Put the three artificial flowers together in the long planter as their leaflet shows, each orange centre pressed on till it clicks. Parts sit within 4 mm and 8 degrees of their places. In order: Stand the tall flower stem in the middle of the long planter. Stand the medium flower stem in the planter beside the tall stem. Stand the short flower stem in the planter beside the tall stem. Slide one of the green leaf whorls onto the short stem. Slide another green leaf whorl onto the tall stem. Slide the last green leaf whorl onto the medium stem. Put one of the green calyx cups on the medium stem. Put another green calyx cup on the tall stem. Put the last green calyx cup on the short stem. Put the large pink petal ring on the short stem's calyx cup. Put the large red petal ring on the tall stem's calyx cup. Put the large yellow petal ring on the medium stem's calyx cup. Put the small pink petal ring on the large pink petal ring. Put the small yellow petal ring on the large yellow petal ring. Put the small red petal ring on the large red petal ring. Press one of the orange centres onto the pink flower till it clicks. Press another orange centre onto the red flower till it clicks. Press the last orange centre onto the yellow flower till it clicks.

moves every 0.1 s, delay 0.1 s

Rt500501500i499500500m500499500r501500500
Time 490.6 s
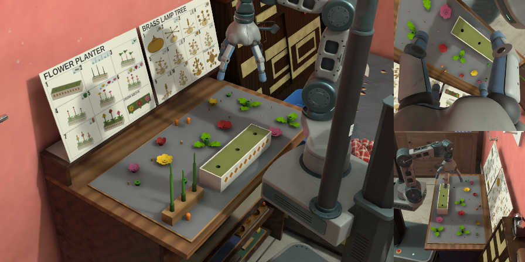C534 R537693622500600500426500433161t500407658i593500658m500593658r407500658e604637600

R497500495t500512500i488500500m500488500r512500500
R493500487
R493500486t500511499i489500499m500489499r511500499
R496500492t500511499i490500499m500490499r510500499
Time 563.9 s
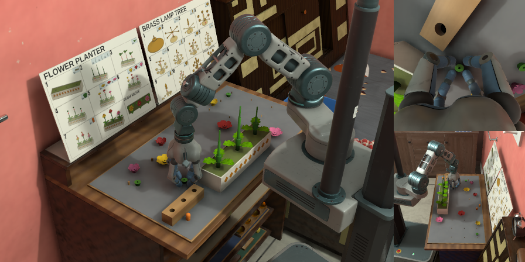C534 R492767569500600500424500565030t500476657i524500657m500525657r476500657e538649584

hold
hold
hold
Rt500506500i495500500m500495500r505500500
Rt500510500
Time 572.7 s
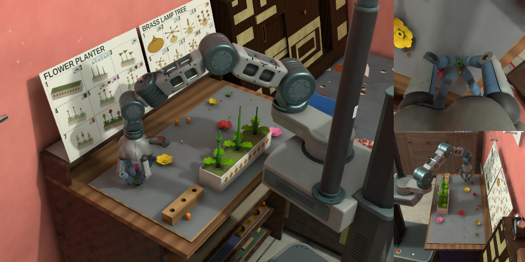C534 R454763566500600500422500437030t500475657i524500657m500524657r476500657e516661579

R500512500
R501507500
hold
hold
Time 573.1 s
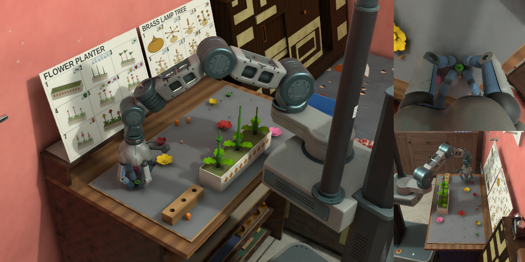C534 R454767566500600500423500437030t500475657i524500657m500524657r476500657e514664579

hold
Rt500505500i496500500m500495500r505500500
Rm500491500r509500500
Rt500505500i496500500m500496500r504500500
Rt500505500i496500500m500496500r504500500
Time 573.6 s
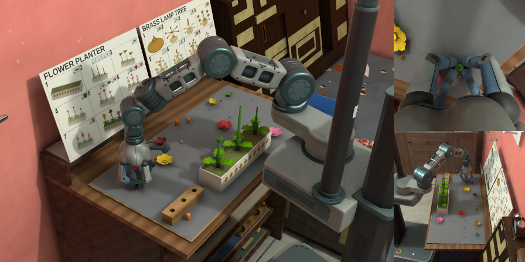C534 R454767566500600500422500437021t500480657i521500657m500519657r481500657e514664579

Rt500505500i496500500m500497500r503500500
Ri496500500
Rt500501499i499500499m500498499r501500499
hold
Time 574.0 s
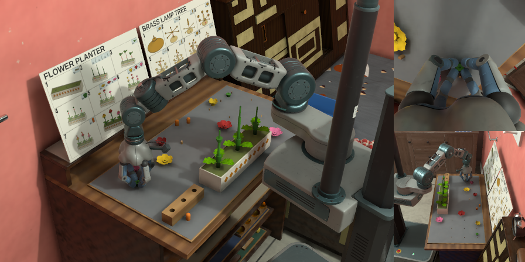C534 R454767566500600500422500437015t500483658i518500657m500517658r483500658e514664579

R500499500
R500490500
R502480501500501500500
R511473504500503500500e517484507
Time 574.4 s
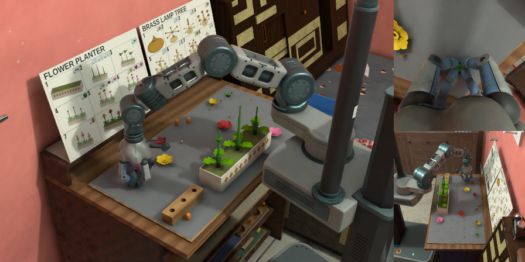C534 R454764566500600500422500437015t500483657i518500657m500517657r483500657e515663579

R520470508500504500500
R531467512500506500500
R538466513500507499500
R541466514500508499500
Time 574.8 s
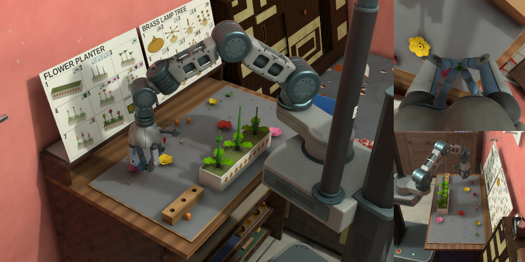C534 R464751569499600500418499443015t500483657i518500657m500517657r483500657e525653583

R542467515500508499500
R542467515500508499500
R543467515500508499500
R543467516500508499500
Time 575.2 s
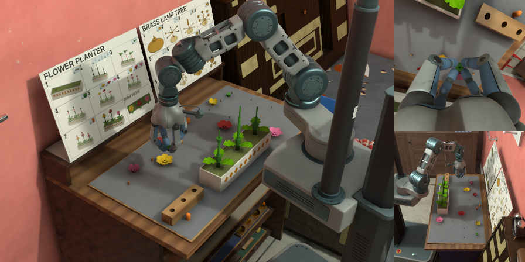C534 R482736575499600500412499453015t500483657i518500656m500517657r483500657e543640589

R543468516500508499500
R543468515500508499500
R544468515499508498500
R544468515499508498500
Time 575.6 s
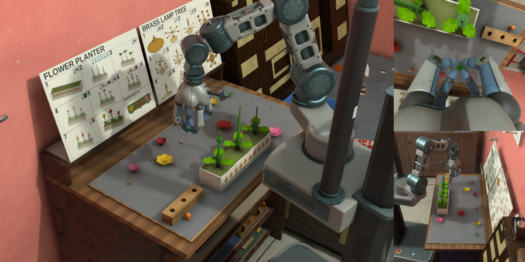C534 R501722582499600500407499464015t500483657i518500656m500517657r483500657e564630595

R543469516500508499500
R543469516500508499500
R544471516500508498500
R544478516500508498500
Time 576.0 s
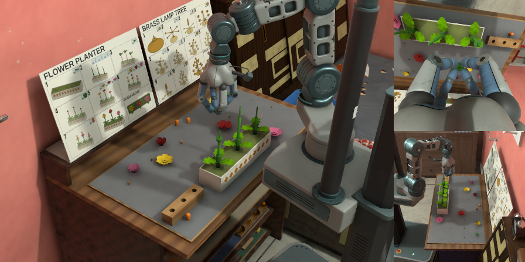C534 R519709588499600500403499475015t500483657i518500656m500517657r483500657e586625600

R541487515500507499500
R531498511500505499500
R519505507500503499500
R508505503
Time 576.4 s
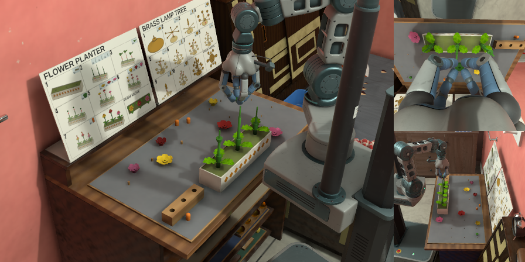C534 R535705594499600500401499484015t500483657i518500656m500517657r483500657e604624602

hold
hold
hold
R500503500
